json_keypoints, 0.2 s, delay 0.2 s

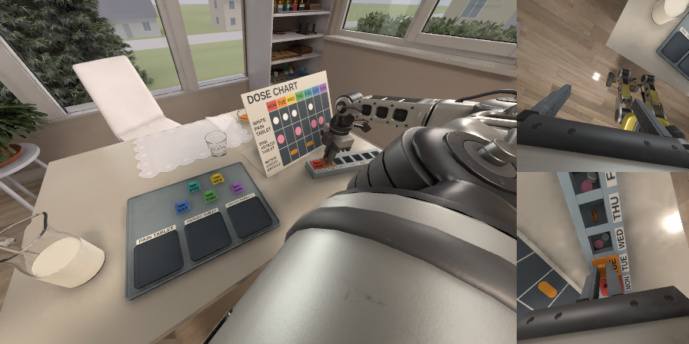R 226 -602 803, 0 0 -100, -82 57 0, 13. L 221 337 1107, 0 0 -100, 0 -100 0, 110. Base. Head -48 46. Camera 94 -60 1234, 47 -52 -72, -74 -67 0
{"right": {"points": [225.8, -602.3, 922.6, 239.8, -611.8, 802.7, 212.4, -593.0, 802.6]}, "left": {"points": [221.2, 337.3, 1227.4, 221.4, 272.2, 1107.4, 221.4, 402.2, 1107.4]}, "base": [0.0, 0.0, 0.000], "head": [-0.839, 0.800]}

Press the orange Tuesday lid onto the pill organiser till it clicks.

{"right": {"points": [225.6, -602.8, 901.4, 238.5, -611.6, 781.4, 213.3, -594.3, 781.3]}, "base": [-0.1, 0.0, 0.000]}
